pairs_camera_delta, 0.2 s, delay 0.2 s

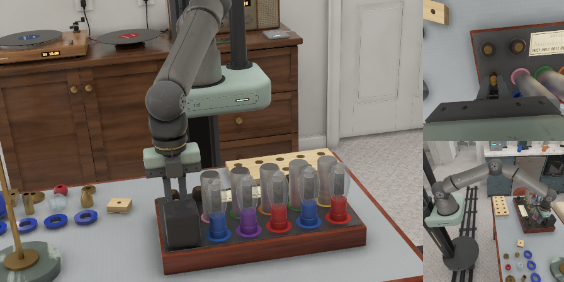R -73 127 1203, 7 92 40, 99 -13 11, 16. Base. Camera 675, -7 -92 -39

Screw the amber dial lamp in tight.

position x=+0 y=-1 z=+0 rotation rx=+0.2 ry=+1.9 rz=+1.0 grip=-2 | base forward=+0 left=+0 turn_left=+0.0
